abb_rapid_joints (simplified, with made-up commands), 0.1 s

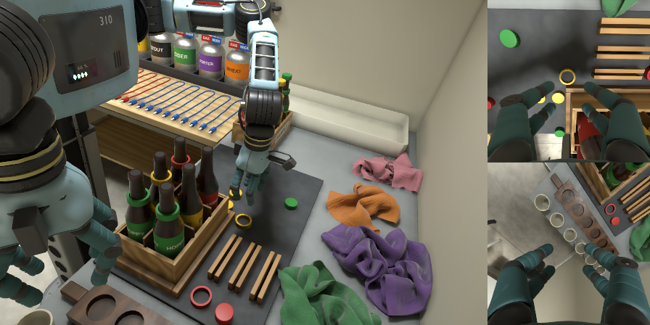R joints 102 75 -86 108 98 -104 -16, 429 -351 311, 0 0 -100, 64 77 0, 43, tips 19 -29 131, 19 30 131, -19 30 131, -19 -29 131. L joints 97 22 -112 90 -83 70 -25, 481 63 132, 0 0 -100, 0 -100 0, 40, tips 18 29 131, 19 -28 131, -19 -28 131, -19 28 131. Torso joints 744. Base. Camera 651 -456 608, -28 76 -59, 90 42 11
T_ROB_R: MoveAbsJ [102.4,74.8,-86.2,108.1,97.9,-103.6,-15.9], v10, fine, tool0;
T_ROB_R: g_MoveTo 43.1;
T_ROB_R: Set_thumb [18.7,-29.4,131.2];
T_ROB_R: Set_index [18.6,29.9,131.5];
T_ROB_R: Set_middle [-18.6,29.7,131.3];
T_ROB_R: Set_ring [-18.6,-29.3,130.9];
T_ROB_L: MoveAbsJ [96.7,21.7,-112.3,89.6,-83.2,70.4,-24.6], v10, fine, tool0;
T_ROB_L: g_MoveTo 40.4;
T_ROB_L: Set_thumb [18.2,28.7,130.7];
T_ROB_L: Set_index [18.6,-27.9,130.8];
T_ROB_L: Set_middle [-18.6,-27.7,130.9];
T_ROB_L: Set_ring [-18.6,28.3,131.1];
Set_torso [744.1];
Set_base [0.0,0.0,0.0];

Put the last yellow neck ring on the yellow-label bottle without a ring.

T_ROB_R: g_MoveTo 42.9;
T_ROB_R: Set_index [18.6,30.0,131.4];
T_ROB_R: Set_middle [-18.6,29.1,131.2];
T_ROB_R: Set_ring [-18.6,-29.9,130.8];
T_ROB_L: MoveAbsJ [90.5,19.9,-115.7,85.7,-87.7,64.6,-22.4], v300, fine, tool0;
T_ROB_L: g_MoveTo 41.0;
T_ROB_L: Set_index [18.6,-28.2,130.9];
T_ROB_L: Set_middle [-18.6,-28.0,131.0];
T_ROB_L: Set_ring [-18.6,27.8,131.2];
Set_base [-0.1,-0.1,0.0];
